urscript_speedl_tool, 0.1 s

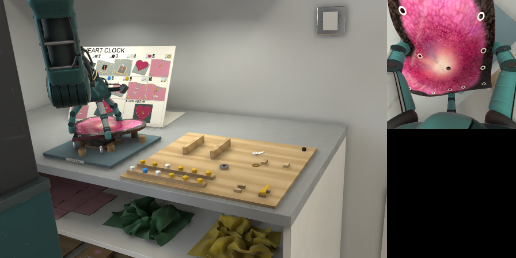R -315 386 1217, 0 100 0, -53 0 -85, 148, tips 0 -90 148, 76 44 149, -74 43 150. Base. Camera 1314, -2 32 95, 100 7 0

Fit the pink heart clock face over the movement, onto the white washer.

speedl(in_tool([-0.002, -0.001, 0.008, 0.00, 0.00, 0.00]), a=5)
rq_move(6)
set_thumb([0.000, 0.000, 0.000])
set_index([0.000, 0.000, 0.000])
set_middle([0.000, 0.000, 0.000])
set_base([0.000, 0.000, 0.00])
